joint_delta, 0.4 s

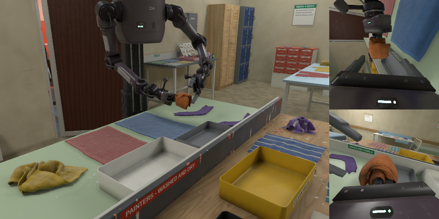R joints -16 -9 -14 82 -20 5 147, 482 58 174, 81 55 -19, 58 -78 25, 4. L joints -11 52 -26 104 -24 10 116, 428 138 198, 50 -75 -44, -24 37 -90, 110. Torso joints 945. Base. Camera 1564 -671 562, -83 46 -31, 49 87 0

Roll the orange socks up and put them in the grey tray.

R502500501495496511580497 L496537512540491467540499
